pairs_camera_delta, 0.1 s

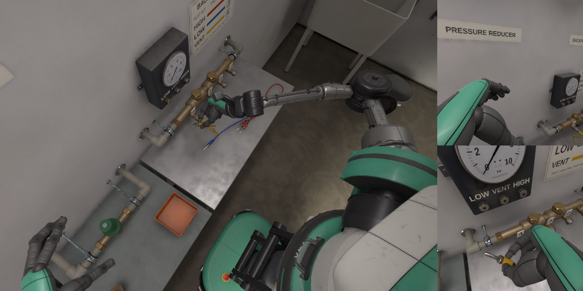R -58 -76 831, -57 62 54, -30 -77 57, 1, tips 14 36 124, 16 58 126, 7 45 63, -11 43 56, -22 42 51. L -247 183 451, 18 -40 90, 68 71 18, 96, tips 15 12 123, 21 -106 124, 4 -106 125, -13 -107 122, -28 -104 102. Base. Camera 990, 7 -40 -91

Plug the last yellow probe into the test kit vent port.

R: position x=+4 y=-14 z=-8 rotation rx=-2.7 ry=+4.7 rz=+7.5 grip=-1 thumb thumb_x=+3 thumb_y=+13 thumb_z=-4 index index_x=+2 index_y=-13 index_z=-5 middle middle_x=+0 middle_y=+0 middle_z=+0 ring ring_x=+0 ring_y=+0 ring_z=+0 little little_x=+1 little_y=-1 little_z=+1 | L: position x=+0 y=+0 z=+0 | base forward=+0 left=+0 turn_left=+0.0
